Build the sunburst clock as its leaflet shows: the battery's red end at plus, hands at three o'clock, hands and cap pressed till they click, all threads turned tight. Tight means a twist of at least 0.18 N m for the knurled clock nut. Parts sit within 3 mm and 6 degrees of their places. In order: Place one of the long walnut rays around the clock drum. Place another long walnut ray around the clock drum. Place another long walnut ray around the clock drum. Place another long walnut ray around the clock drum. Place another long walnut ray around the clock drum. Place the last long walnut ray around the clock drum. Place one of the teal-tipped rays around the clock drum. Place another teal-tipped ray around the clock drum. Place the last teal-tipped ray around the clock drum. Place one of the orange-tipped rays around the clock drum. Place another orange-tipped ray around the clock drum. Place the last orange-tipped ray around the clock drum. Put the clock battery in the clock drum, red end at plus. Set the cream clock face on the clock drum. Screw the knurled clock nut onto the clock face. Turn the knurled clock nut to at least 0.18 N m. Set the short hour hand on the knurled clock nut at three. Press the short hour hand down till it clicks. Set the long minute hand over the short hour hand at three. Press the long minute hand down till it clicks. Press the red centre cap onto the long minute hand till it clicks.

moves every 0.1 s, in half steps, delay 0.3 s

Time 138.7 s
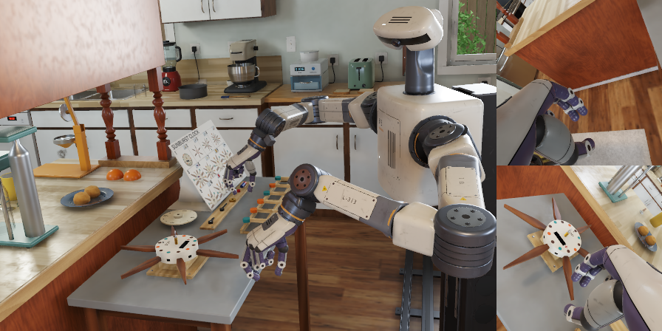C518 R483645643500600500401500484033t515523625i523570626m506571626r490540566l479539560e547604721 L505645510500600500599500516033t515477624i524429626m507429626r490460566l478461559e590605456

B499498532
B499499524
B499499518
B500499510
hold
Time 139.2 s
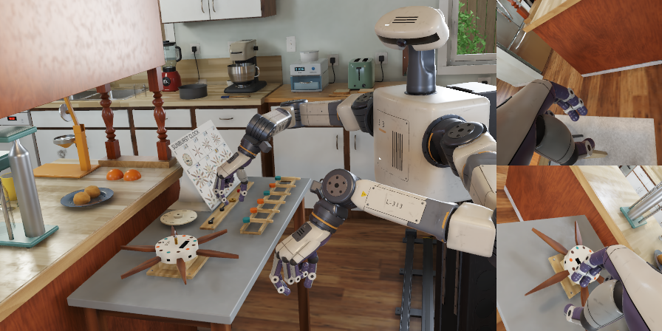C518 R479645626500600500404500471033t515523625i523570626m506571626r490540566l479539560e532604712 L518645497500600500596500529033t515477624i524429626m507429626r490460566l478461559e609605455

hold
hold
hold
R505500518502494500500t500503500i500497500m500497500
R508500540504484502500t501505499i500497499m500498499
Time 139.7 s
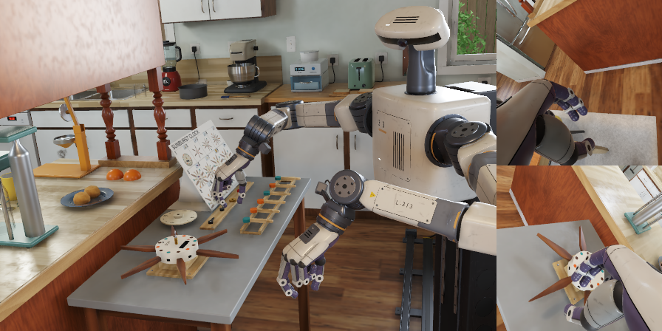C518 R478645624500600500405500469033t515523625i523570626m506571626r490540566l479539560e530604711 L520645496500600500595500530033t515477624i524429626m507429626r490460566l478461559e611605455

R516500573504472502500t501510498i500495499m500495498r500500498l500500498
R524500597506464504500t500503499i500498499m500498499r499500500l501500500
R527498613508458504500t500508498i500496499m500496499r500500498l500500498
R529498618508454506500t500496501i500502501m500502501r500500501l500500501
R527500621506454506500t500503500i500499500m500499500r501500500l500500499
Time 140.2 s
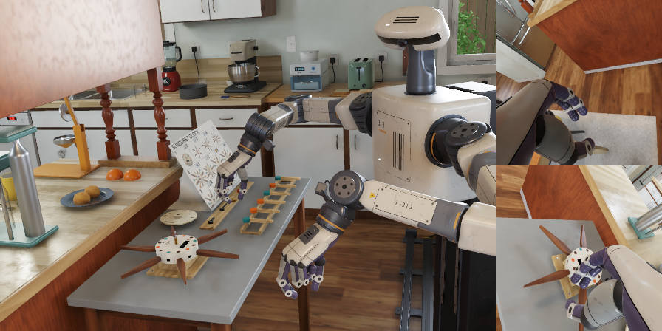C518 R481645637498600503411500454021t515530623i523566625m506566624r490540565l479539559e543597721 L519645496500600500595500530033t515477624i524429626m507429626r490460566l478461559e611605455

R528500623506454506500t500495502i500502501m500502501r500500502l500500501
R527500619506454506500r500500501e595458514
R527500619506454508500e581476507
R527506619506454508500e566490504
R527516615504456508500t500499500e554500503
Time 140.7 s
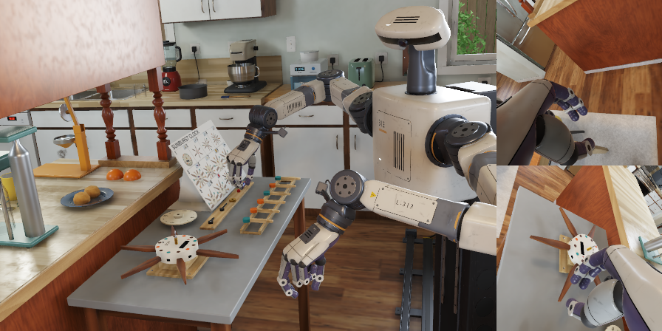C518 R488645671489599508440500420024t515528625i523566625m506567625r490540566l478539559e572582730 L520645495500600500595500531033t515477624i524429626m507429626r490460566l478461559e612605455

R522542597502460508500
R517570577502468506500
R511594547502480504500
R505606522502490502500
R502608506
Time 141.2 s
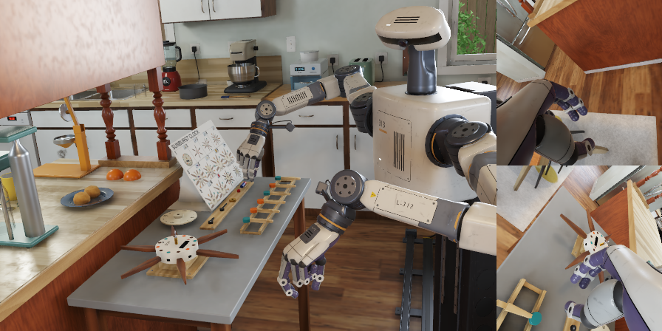C518 R494655696481598506469499405025t515527625i523567625m506567625r490540566l478539559e584583731 L520645496500600500595500531033t515477624i524429626m507429626r490460566l478461559e611605455

R500602502
R500582500
R500556500
R500530500
R500510500
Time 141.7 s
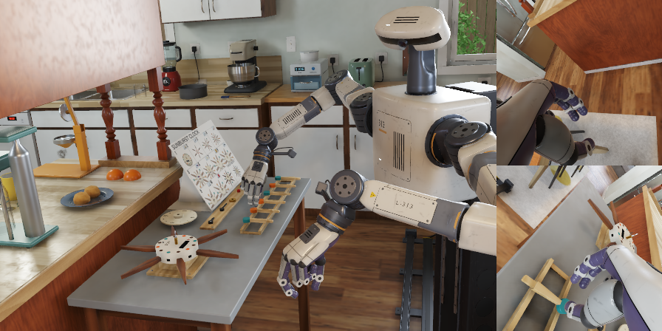C518 R494678697480598506472500404025t515527625i523567625m506567625r490540566l478539559e575588731 L520645496500600500595500531033t515477624i524429626m507429626r490460566l478461559e611605455

hold
hold
R498512500
R494524500
R492534500
R494538498
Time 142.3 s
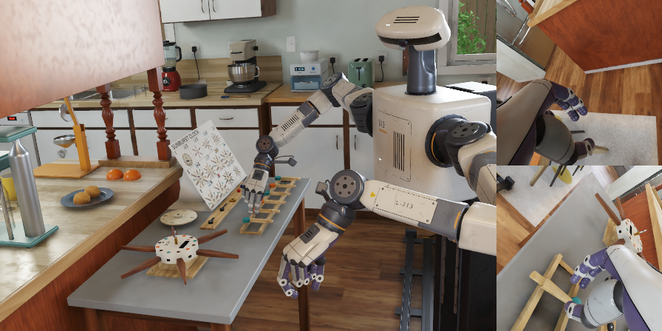C518 R494682698480598506471500404025t515527625i523567625m506567625r490540566l478539559e572589730 L520645496500600500595500531033t515477624i524429626m507429626r490460566l478461559e611605455

R498534500502502500500
R500526500
R500514500
R500506500
hold
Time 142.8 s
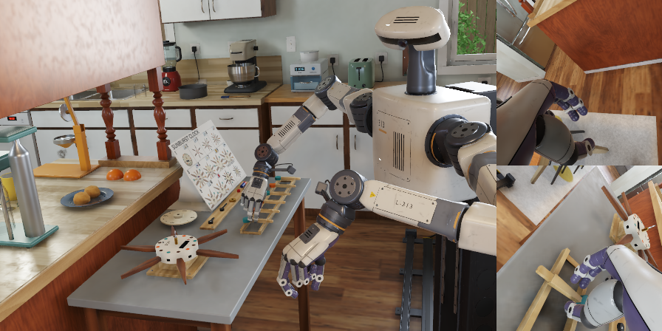C518 R493691698480598507471501404025t515527625i523567625m506567625r490540566l478539559e567591729 L520645496500600500595500531033t515477624i524429626m507429626r490460566l478461559e611605455

R500500500
hold
Rt500506500i500495500m500495500
hold
Rt500506500i500494500
Rt500505500i500494500m500495500
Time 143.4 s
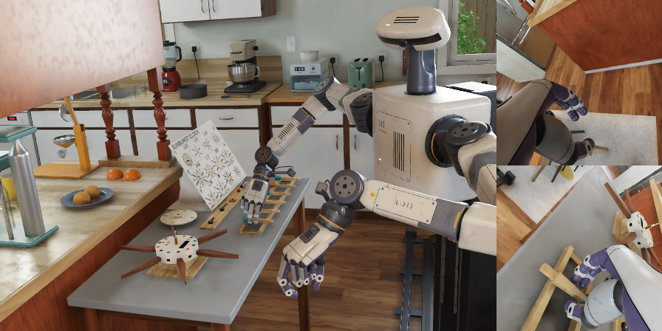C518 R493692698480598507471501404021t515529625i523564626m506565625r490540566l478539559e566591729 L520645496500600500595500531033t515477624i524429626m507429626r490460566l478461559e611605455

Rt500505500i500494500m500495500
Rt500505500
Rt500503499i500498499m500499500
Rt501510496i499495498m500497498r500500498l501500499
Rt502516494i498492497m500494497r500500497l501500497
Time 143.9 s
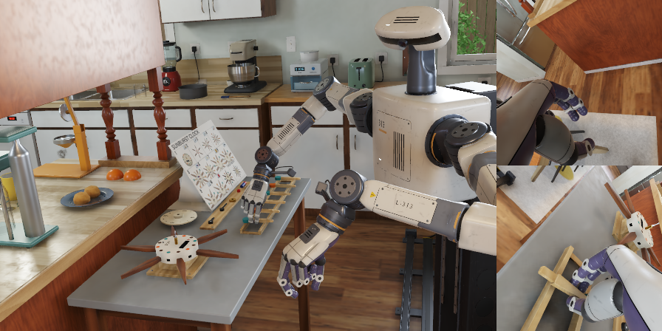C518 R493692697480598507471501404008t515535625i524558626m506559625r490540566l478539559e566591729 L520645496500600500595500531033t515477624i524429626m507429626r490460566l478461559e611605455

Rt502517494i498491497
R500488500t502516494m500493496r500500497
R500466500t502517494i498489496m500492496r500500497l501500498
R498434498l501501498
R496402498m499493497r500500497l500501498
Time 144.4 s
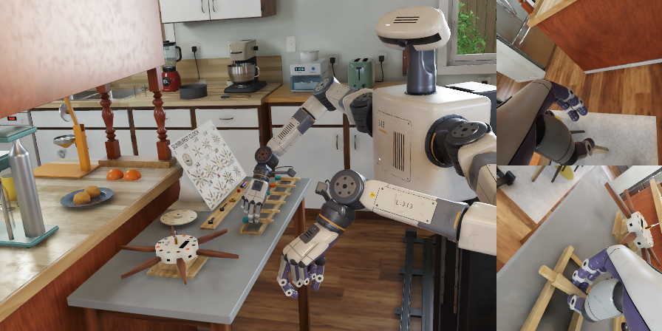C518 R493691698480598507471501404006t515537624i523558626m506558624r490540562l479539556e567591729 L520645496500600500595500531033t515477624i524429626m507429626r490460566l478461559e611605455

R481386491500504500500l500500498
R457394479500508500500i499490496r500501497l500500498
R424424465498512498500
R395458454498518498500
R379484447500522498500r499501498l500501498
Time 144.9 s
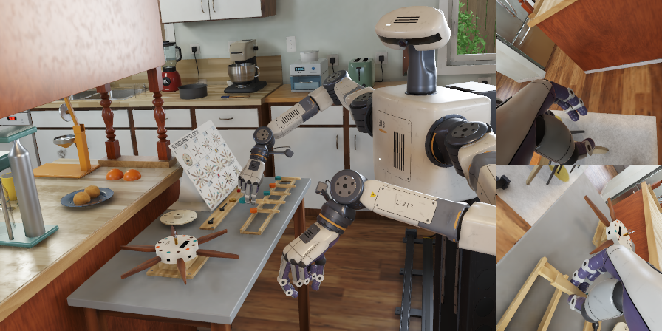C518 R489668695480598507468501405006t515537624i523557625m506558624r490540559l479540553e575586730 L520644496500600500595500531033t515477624i524429626m507429626r490460566l478461559e611605455

R376494443500522500500
R376498441500522500500
R376500443500522502500r500502499l500501499
R376502443500522502500e392530444
R374502444500522502500e394520434
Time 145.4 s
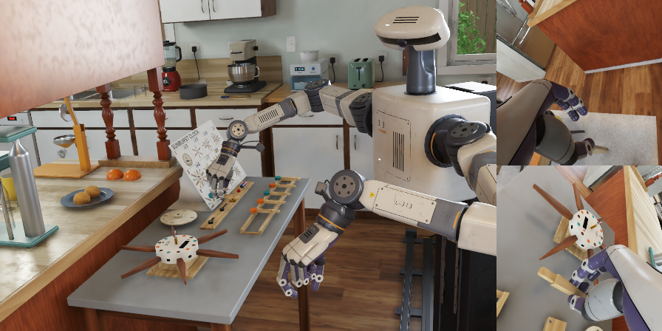C518 R456662681484598510450501413005t515537624i524557625m506558624r490541556l478541551e551594725 L520645496500600500595500531033t515477624i524429626m507429626r490460566l478461559e611605455

R372500442500524502500
R374500444502524502500
R378512445502522502500
R387532449500520502500
R409562459500516502500
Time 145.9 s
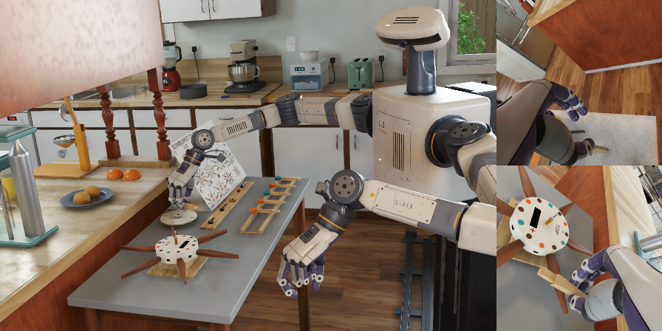C518 R428663668486598512435500424005t515537624i524557625m506558624r490543556l478542550e525600706 L520645496500600500595500531033t515477624i524429626m507429626r490460566l478461559e611605455

R438592474502510502500
R467598488502506502500
R488582499
R498550504
R500524502t504517493
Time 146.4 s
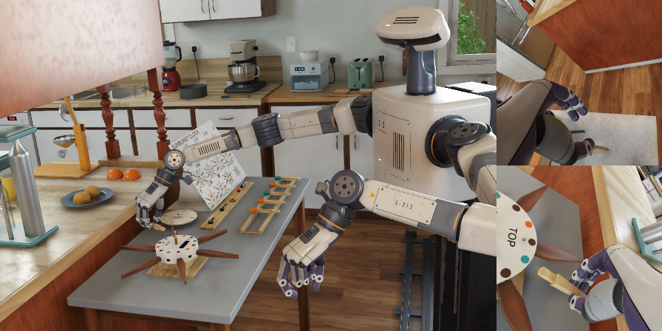C518 R408681658488598514426500432005t515537624i524557625m506558624r490543556l478542550e508612680 L519645495500600500595500531033t515477624i524429626m507429626r490460566l478461559e611605455

hold
hold
hold
R500500502
hold
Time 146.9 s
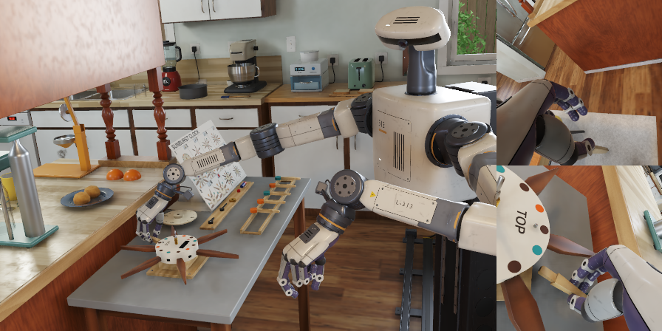C518 R408686658487598514426500432005t516537624i524557625m506558624r490543556l478542550e508616676 L520645495500600500595500531033t515477624i524429626m507429626r490460566l478461559e611605455

hold
R500498502
hold
hold
hold
R500500498500502500500
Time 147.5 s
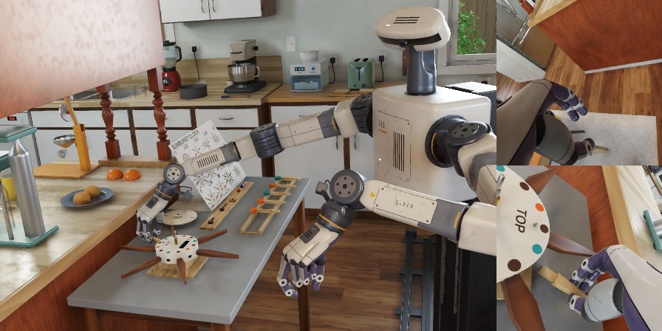C518 R408685659487598514426500432005t516537624i524557625m506558624r490543556l478542550e508615676 L520645496500600500595500531033t515477624i524429626m507429626r490460566l478461559e611605455

R502500494500508500500t503517494i497489496
R505498490500508500500e503486516
R507498490
R507498492
R509502491498502500500
R509502491
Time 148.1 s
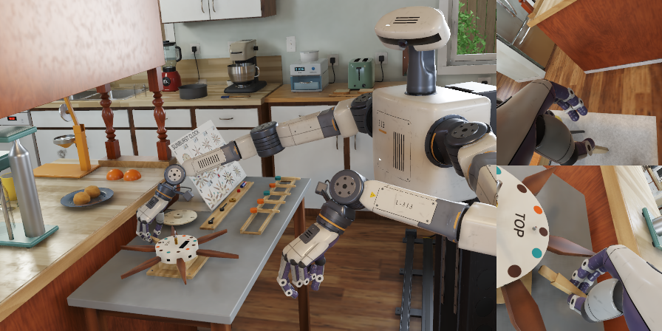C518 R408685657487598515424500435006t516537624i523557625m506558624r490543556l478542550e508613679 L520645496500600500595500531033t515477624i524429626m507429626r490460566l478461559e611605455

R508500494500500500500
R507500492
R509500489
R511500487
R498498500
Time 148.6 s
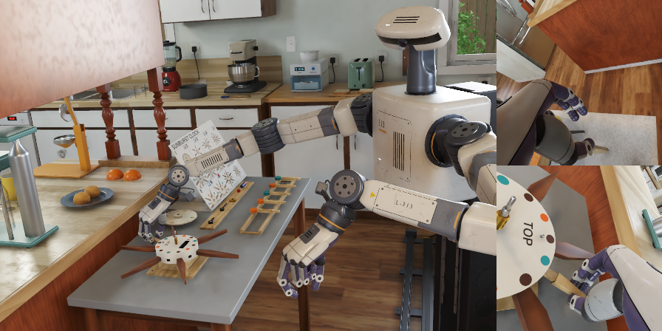C518 R410685656487598515423500436006t515537624i523557625m506557624r490543556l478542550e510613682 L520645496500600500595500531033t515477624i524429626m507429626r490460566l478461559e611605455

R494498502
hold
hold
hold
hold
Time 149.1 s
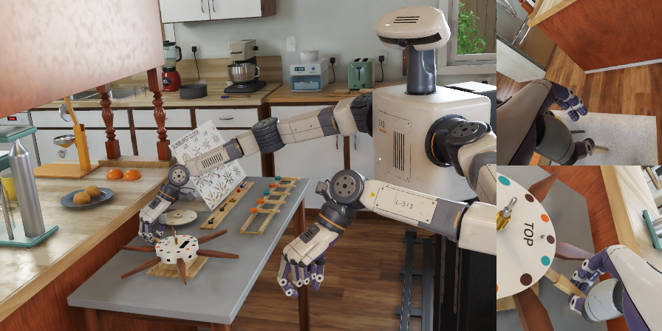C518 R410685655487598515423500436006t515537624i523557626m506557624r490543556l478542550e509613681 L520645495500600500595500531033t515477624i524429626m507429626r490460566l478461559e611605455

R494500504
R491500511
R487500513
R487500515m500494498
hold
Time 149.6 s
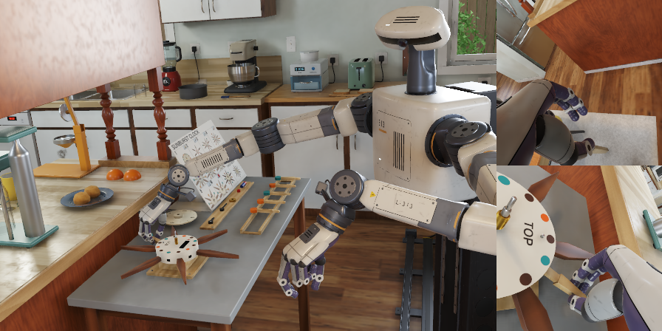C518 R409685656487598515424500436006t515537624i523557626m506557624r490543556l478542550e509614680 L520645495500600500595500531033t515477624i524429626m507429626r490460566l478461559e611605455

hold
hold
hold
hold
R502500496500496502500
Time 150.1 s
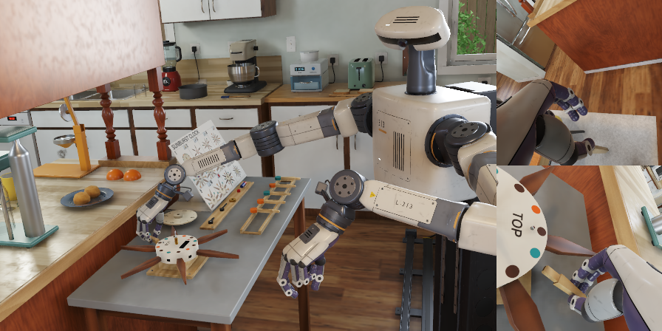C518 R408685658487598515423500436006t515537624i523557626m506558625r490543556l478542550e508614678 L520645496500600500595500531033t515477624i524429626m507429626r490460566l478461559e611605455

R506498494502490504500
R509500491
R508500494
R507500492
R507500492
R507500492
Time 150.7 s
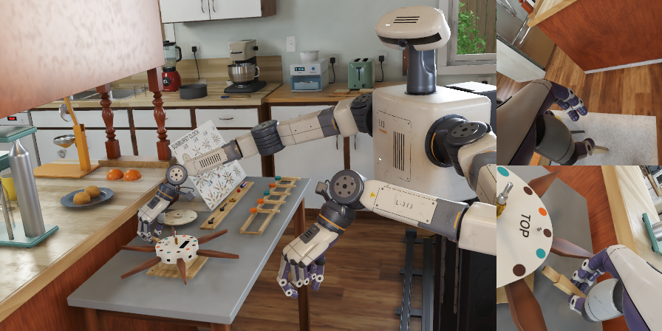C518 R409685657485598515426499432006t515537624i523557626m506558625r490543556l478542550e509614680 L520645496500600500595500531033t515477624i524429626m507429626r490460566l478461559e611605455

R507500492
R507500492
R507500490
R507500492
R507500492
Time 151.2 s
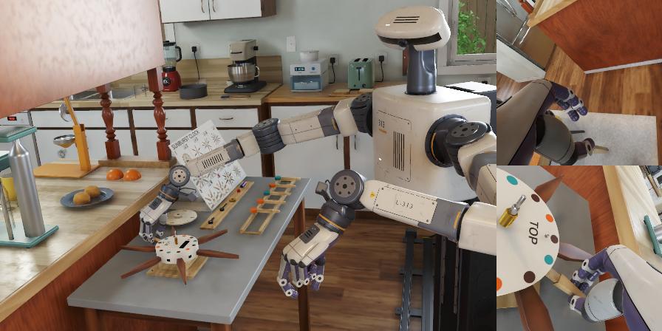C518 R411685654485598515426499432006t515537624i523557626m506558625r490543556l478542550e510613683 L520645496500600500595500531033t515477624i524429626m507429626r490460566l478461559e611605455

R507500492
R509500489
R509500491500498500500
R507500492
R507500490
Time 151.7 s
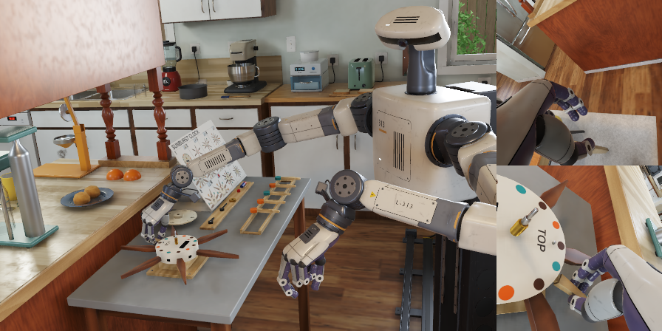C518 R413685652485598515426499432006t515537624i523557626m506558625r490543556l478542550e511613685 L520645496500600500595500531033t515477624i524429626m507429626r490460566l478461559e611605455

R507500490
hold
hold
R502502498t505517494i498488495
hold
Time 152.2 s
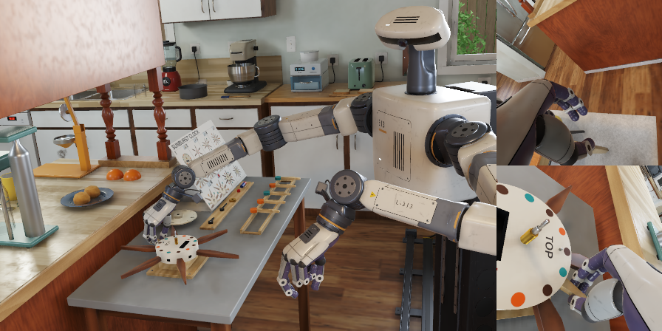C518 R415685651485598515427499432006t515537624i523557626m506557625r490543556l478542550e512612686 L520645496500600500595500531033t515477624i524429626m507429626r490460566l478461559e611605455

hold
Rt503510497i499494498m500497499
Rt500501500i500499500m500499500
Rt500498500i500502500m500502500
Rt500496500i500504500m500504500
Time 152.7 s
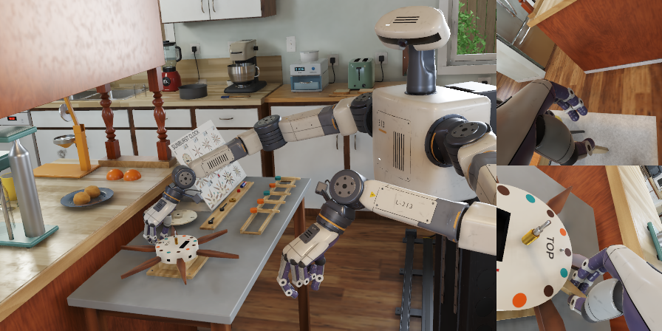C518 R415685650485598515427499432006t515536624i523557625m506557625r490543556l478542550e512612686 L520645496500600500595500531033t515477624i524429626m507429626r490460566l478461559e611605455

Ri500505500m500505500
Rt500497500
Rr500498504l500499503
Rt501499500r500499504
R500490502r500498507l501498506
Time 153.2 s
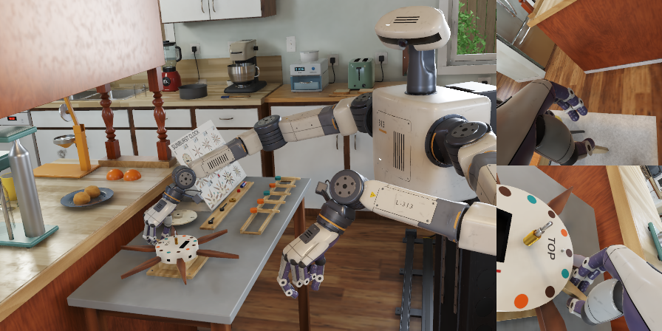C518 R415685650485598515427499432016t514532624i524562626m506562625r490543556l478542550e512612686 L520645496500600500595500531033t515477624i524429626m507429626r490460566l478461559e611605455

R500470502l500499503
R504442500r500500504e501464520
R512410493498502500500r500500502l500500502e508446534
R531394486498506498500r500500502
R561400474496512494500m500501500
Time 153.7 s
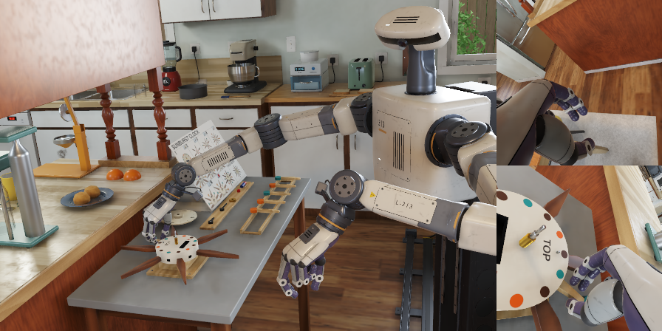C518 R415680650485598515427499432017t515531624i524563626m506563625r490541563l478540556e512609688 L519645496500600500595500530033t515477624i524429626m507429626r490460566l478461559e611605455

R586422465494516492500r500500502l500500502
R604446458492520493500r500499501
R613462453492524493500l501500501
R617468451492524493500
R615468451490524493500l501499501
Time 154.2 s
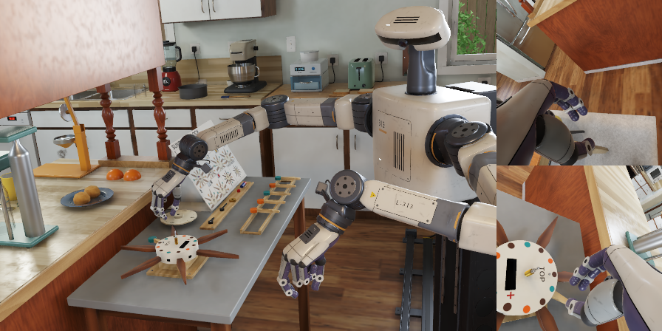C518 R432658643490599512420499440017t515531624i524563626m506564625r490541566l478540559e520596702 L520645496500600500595500530033t515477624i524429626m507429626r490460566l478461559e611605455

R615468451490524493500
R615468453490522493500
R613470453490522493500e513488511
R598474460492520493500
R570482470494514494500
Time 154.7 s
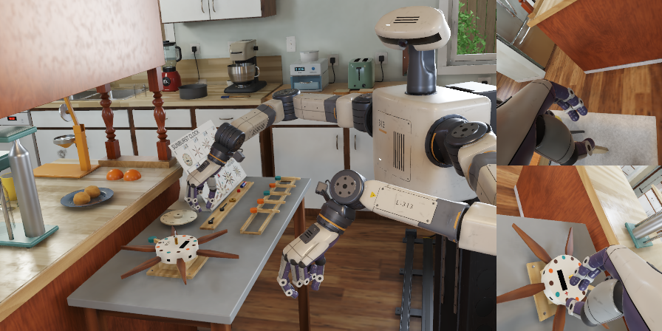C518 R465648630497600504408498460018t515531624i524563626m506564625r490540566l479539560e529594711 L520645496500600500595500531033t515477624i524429626m507429626r490460566l478461559e611605455

R543490481496508496500
R520496493
hold
R500500500
hold
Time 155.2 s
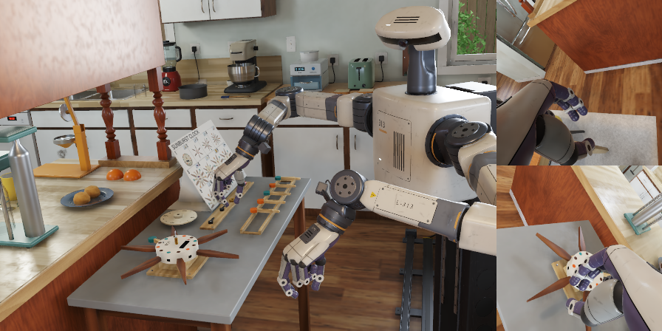C518 R478645624499600500405499469018t515531624i524563626m506564625r490540566l479539560e530593711 L520645496500600500595500531033t515477624i524429626m507429626r490460566l478461559e611605455

hold
hold
hold
R500502498
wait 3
B499499498
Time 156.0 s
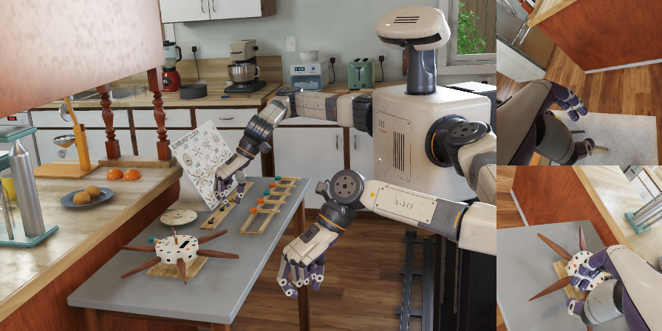C518 R478645624500600500405500469018t515531624i524563626m506564625r490540566l479539560e529593711 L520645496500600500595500531033t515477624i524429626m507429626r490460566l478461559e611605455

B498497493
B495493485
B492489476
B490484468
B488480460
B485475452
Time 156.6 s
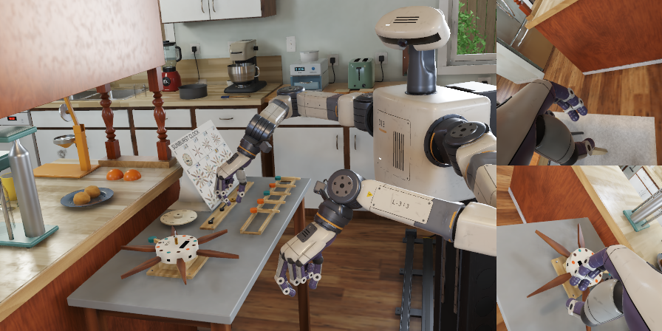C518 R481645632500600500404500473018t515531624i524563626m506564625r490540566l479539560e535593718 L516645502500600500596500527033t515477624i524429626m507429626r490460566l478461559e607605458

B483471445
B482466439
B483461433
B483456428
B483453424
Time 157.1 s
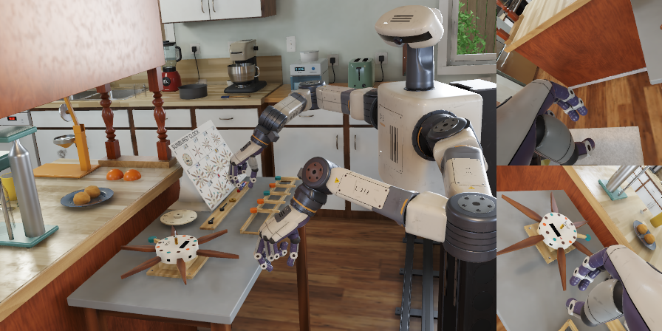C518 R493645672500600500400500491018t515531624i524563626m506564625r490540566l479539560e562593746 L505645538500600500600500509033t515477624i524429626m507429626r490460566l478461559e586605478

B485449420
B488445416
B491443415
B494442415
B498441414
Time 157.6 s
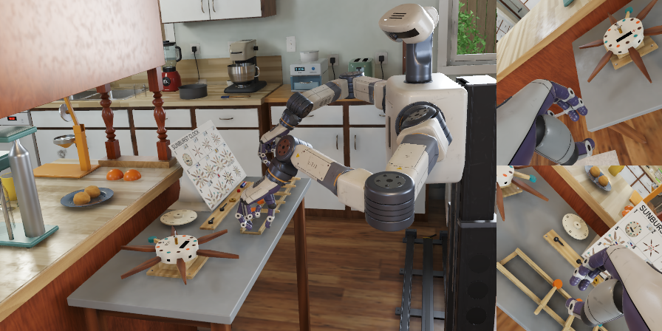C518 R519645726500600500401500516018t515531624i524563626m506564625r490540566l479539560e609593784 L496645593500600500599500483033t515477624i524429626m507429626r490460566l478461559e556605520

B502443417
B505445418
B508448420
B510453425
B512456429
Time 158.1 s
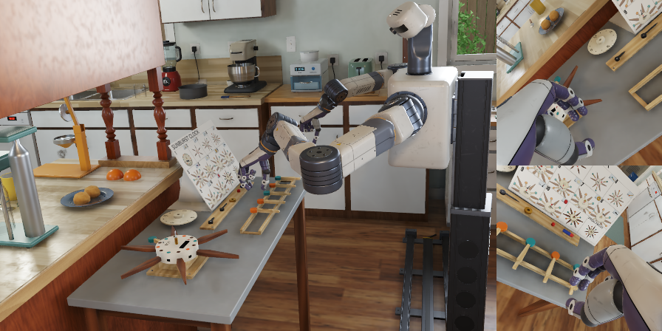C518 R560645786499600500411500546018t515531624i524563626m506564625r490540566l479539560e663593813 L498645666500600500589500454033t515477624i524429626m507429626r490460566l478461559e531605579

B514460434
B514465439
B513470446
B513475453
B512480461
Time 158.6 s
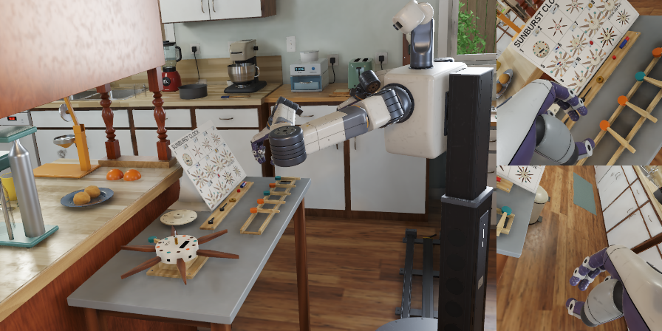C518 R601645826499600500426500567018t515531624i524563626m506564625r490540566l479539560e705593825 L509645727500600500573500432033t515477624i524429626m507429626r490460566l478461559e518605632

B509485469
B506489477
B504493485
hold
hold
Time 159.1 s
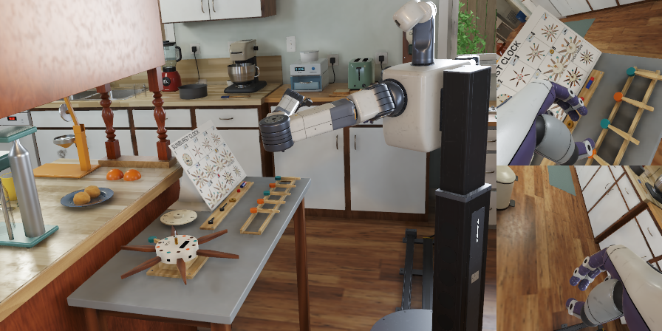C518 R625645844499600500437500578018t515531624i524563626m506564625r490540566l479539560e726593827 L520645760500600499562500422033t515477624i524429626m507429626r490460566l478461559e515605661

hold
hold
hold
hold
L503500522500514500500t500498500i499502500m500502500
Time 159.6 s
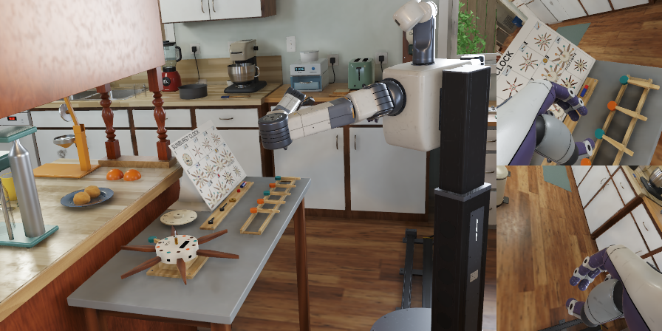C518 R628645845500600500438500579018t515531624i524563626m506564625r490540566l479539560e727593827 L521645762500600500561500421033t515477624i524429626m507429626r490460566l478461559e514605662

L507500548500530500500t501492499i499505499m500505499r500500499l501500499
L513500581500552500500t500498500i500502500m500502500r500500501l501500500
L519502607500568500500t500492498i500505499m500505498r500500499l500500499
L522504625500578500500t500499500i500501500m500501500r500500501l500500501
L522510627500580500500t500492499i499504499m500505499r500500498l500500499
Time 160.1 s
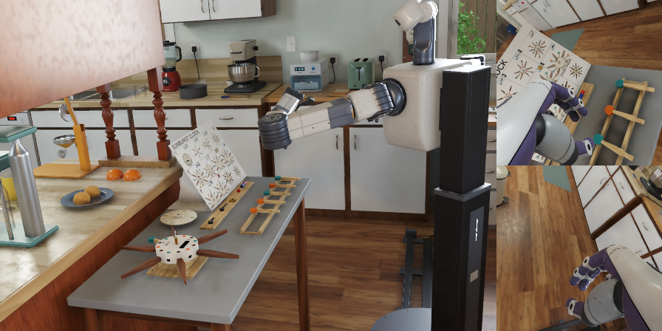C518 R628645845500600500438500579018t515531624i524563626m506564625r490540566l479539560e727593827 L522645771500600500544500410025t516473624i523433625m507433625r490460565l479461559e513607669

L519534613502574500500t500501500i500501500m500500501r500500501l500500501
L516562597502564500500t500504501i500499501m500498501
L510594564502542500500
L506612532502520500500e518542529
L502620508
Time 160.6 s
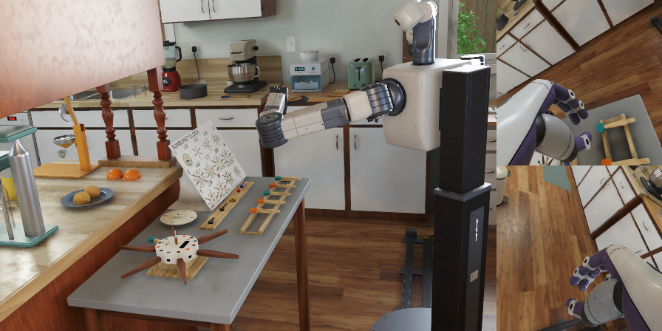C518 R628645845500600500438500579018t515531624i524563626m506564625r490540566l479539560e727593827 L527649799500600499486499401018t515468623i523436625m507436625r490460565l479461559e514613697

L500612500500502500500
L500592498
L500562500
L502534500
L500512498
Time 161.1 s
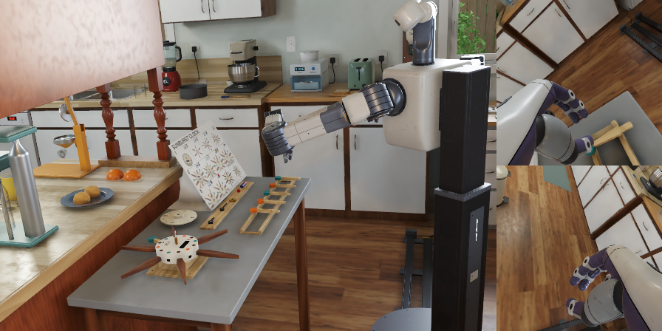C518 R628645845500600500438500579018t515531624i524563626m506564625r490540566l479539560e727593827 L528676805500600499471499404025t515473624i523434626m507433626r490460566l478461560e519624702

hold
hold
L500500500
L498506500
L496518498502502500500
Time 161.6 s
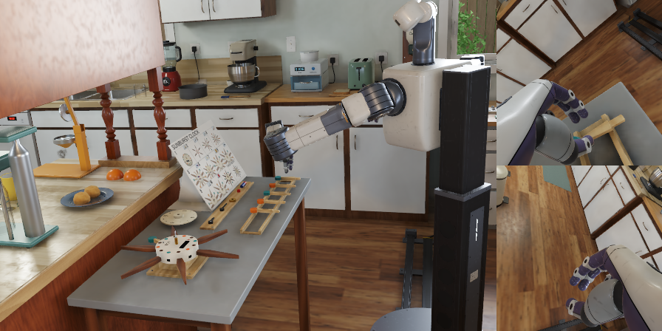C518 R628645845500600500438500579018t515531624i524563626m506564625r490540566l479539560e727593827 L528683805500600500471500404025t515473624i523434626m507433626r490460566l478461560e519626702

L494530498
L494538498
L494536498
L498530500500502500500
L500522500
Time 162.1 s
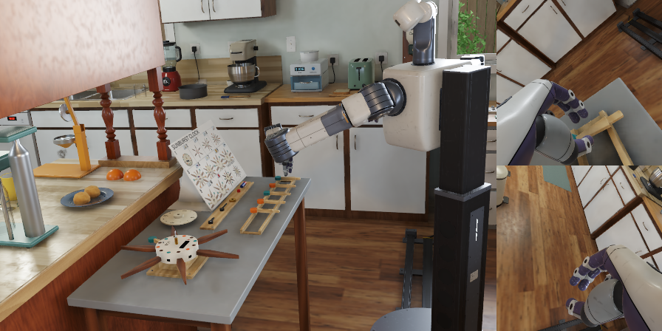C518 R628645845500600500438500579018t515531624i524563626m506564625r490540566l479539560e727593827 L527689805500600500471500404025t515473624i523434626m507433626r490460566l478461560e521629702

hold
hold
hold
hold
hold
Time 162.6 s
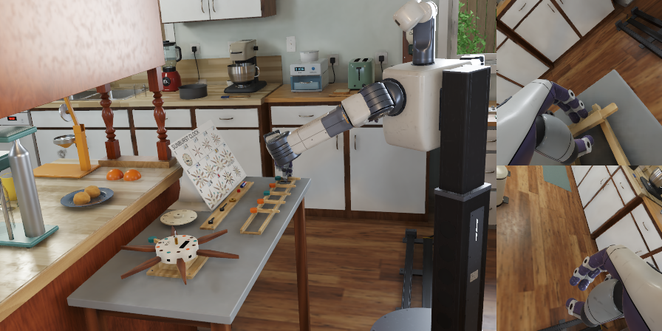C518 R628645845500600500438500579018t515531624i524563626m506564625r490540566l479539560e727593827 L527692805500600500470500405025t515473624i523434626m507433626r490460566l478461560e522631702

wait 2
Lt500495500i500506500m500506500
hold
Li500507499
Lt500496500i500507499m500506499
Lt500497500m500506500
Lt500496500i500503500
Lt500498500i500501500m500501500
Lt501491497i499503498m499503497r500500498l501500498
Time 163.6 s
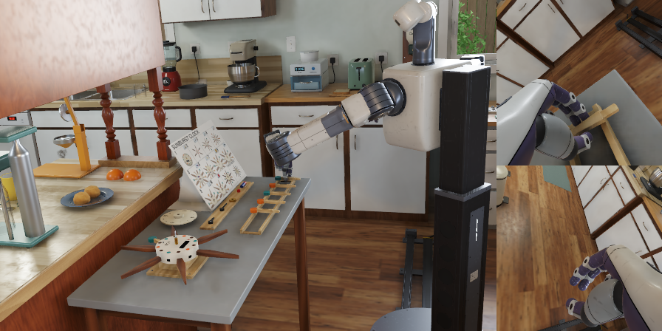C518 R628645845500600500438500579018t515531624i524563626m506564625r490540566l479539560e727593827 L527692805500600500470500405010t515468624i524443625m507442625r490460566l478461560e522631702

Lt501484494i499507497m499506496r500500497
Lt502483494i498508497m499507496l501500497
L500488500t501484494i498509497m500508497r500500497l501500497
L500466500r500500497
L498434498500498500500i499510497l500500498
